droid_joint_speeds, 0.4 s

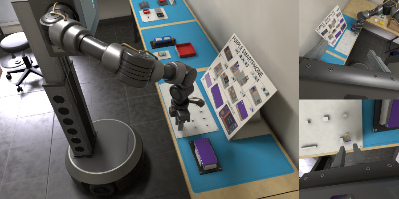R joints 88 41 -122 88 -59 1 -58, 513 -373 36, -5 -1 -100, 27 -96 0, 23. L joints 127 37 -60 126 -72 21 -40, 395 69 602, 38 -65 -66, -89 -46 -6, 110. Torso joints 814. Base. Camera 459 -1164 958, -6 72 -69, 100 1 -7

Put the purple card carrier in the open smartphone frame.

[-0.05, 0.07, 0.01, 0.07, 0.12, -0.13, -0.03, 0.80, 0.00, 0.00, 0.00, 0.00, 0.00, 0.00, 0.00, 0.00, 0.000, 0.000, 0.000, 0.000]
